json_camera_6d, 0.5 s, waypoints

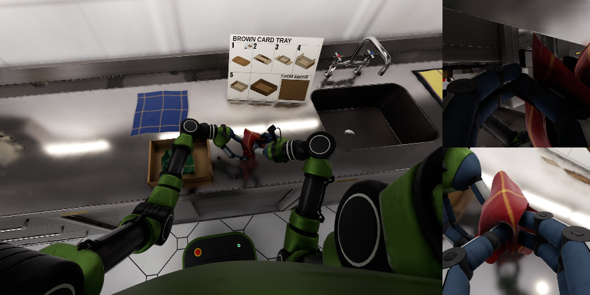R 142 -24 734, -33 -26 91, 82 -55 14, 1, tips 0 -11 145, 12 8 146, -12 6 146. L 92 33 794, 75 66 10, 63 -74 23, 0, tips 0 7 146, 12 -3 147, -12 -5 148. Base. Camera 813, 0 -48 -88
{"right": {"position": [0.142, -0.024, 0.734], "rotation": [-0.460, -0.794, -0.398, 0.823, -0.550, 0.145], "gripper": 0.001, "thumb": [0.000, -0.011, 0.145], "index": [0.012, 0.008, 0.146], "middle": [-0.012, 0.006, 0.146]}, "left": {"position": [0.092, 0.033, 0.794], "rotation": [-0.224, 0.112, 0.968, 0.628, -0.743, 0.231], "gripper": 0.000, "thumb": [0.000, 0.007, 0.146], "index": [0.012, -0.003, 0.147], "middle": [-0.012, -0.005, 0.148]}, "base": [0.000, 0.000, 0.000]}

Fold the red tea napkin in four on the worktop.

{"right": {"position": [0.142, -0.024, 0.734], "rotation": [-0.460, -0.794, -0.398, 0.823, -0.550, 0.145], "gripper": 0.000, "thumb": [0.000, -0.001, 0.141], "index": [0.012, 0.001, 0.143], "middle": [-0.012, -0.001, 0.143]}, "left": {"position": [0.090, 0.029, 0.796], "rotation": [-0.224, 0.111, 0.968, 0.628, -0.743, 0.231], "gripper": 0.000, "thumb": [0.000, -0.008, 0.140], "index": [0.012, 0.008, 0.142], "middle": [-0.012, 0.008, 0.142]}, "base": [0.000, 0.000, 0.000]}
